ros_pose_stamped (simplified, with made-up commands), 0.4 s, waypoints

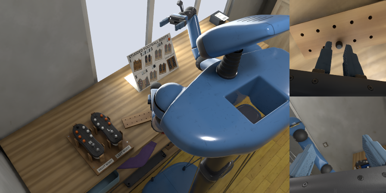R 565 -167 1445, -26 96 13, 93 29 -24, 94. L 473 -45 852, -1 0 -100, 61 79 0, 25. Base. Camera -356 683 2388, 49 -38 -79, -57 -82 4
right_pose: {position: {x: 0.5646, y: -0.1668, z: 1.4451}, orientation: {x: -0.462, y: -0.471, z: -0.378, w: 0.649}}
right_gripper: {position: 0.0940}
left_pose: {position: {x: 0.4733, y: -0.0446, z: 0.8516}, orientation: {x: -0.322, y: -0.947, z: 0.001, w: 0.003}}
left_gripper: {position: 0.0254}
base: {forward: 0.0000, left: 0.0000, turn_left: 0.000}

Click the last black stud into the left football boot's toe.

right_pose: {position: {x: 0.5651, y: -0.1662, z: 1.4450}, orientation: {x: -0.462, y: -0.471, z: -0.378, w: 0.649}}
left_pose: {position: {x: 0.4754, y: -0.0428, z: 0.8309}, orientation: {x: -0.321, y: -0.947, z: 0.000, w: 0.003}}
base: {forward: 0.0001, left: -0.0001, turn_left: -0.001}
